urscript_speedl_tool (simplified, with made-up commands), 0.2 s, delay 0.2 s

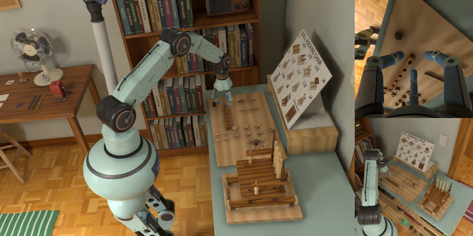R 88 1109 1466, 0 100 0, 100 0 2, 50, tips 0 -33 147, 28 17 146, -29 16 146. Base. Camera 1165, -9 63 77, 99 15 0

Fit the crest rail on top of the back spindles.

speedl(in_tool([-0.039, 0.001, -0.060, 0.00, 0.00, 0.00]), a=5)
rq_move(166)
set_thumb([0.000, 0.000, 0.000])
set_index([0.000, 0.000, 0.000])
set_middle([0.000, 0.000, 0.000])
set_base([0.000, 0.000, 0.00])
